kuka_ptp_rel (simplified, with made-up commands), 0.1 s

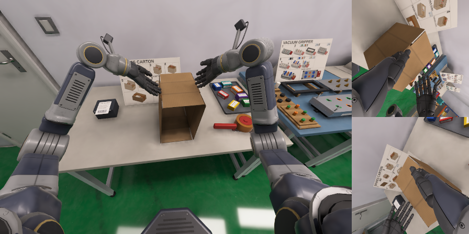R joints 24 66 -28 91 58 -90 119, 598 -82 1138, 30 94 -17, 60 -32 -73, 30, tips 56 104 74, 27 144 97, 4 153 102, -18 144 99, -40 122 85. L joints 31 75 -48 83 86 -76 134, 589 25 1130, 21 -98 -1, -35 -9 93, 27, tips 55 -104 74, 27 -144 97, 5 -150 105, -18 -141 102, -40 -123 85. Torso joints 512. Base. Head -3 47. Camera 112 -4 1373, 68 -4 -73, -5 -100 0

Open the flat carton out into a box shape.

R: PTP_REL {A1 -0.23, A2 -1.16, A3 -0.65, A4 0.47, A5 -0.80, A6 0.84, A7 0.07}
R: GRIP(29.4)
R: SET_ring({ring_x 0.1, ring_y 1.1, ring_z 0.1})
L: GRIP(29.4)
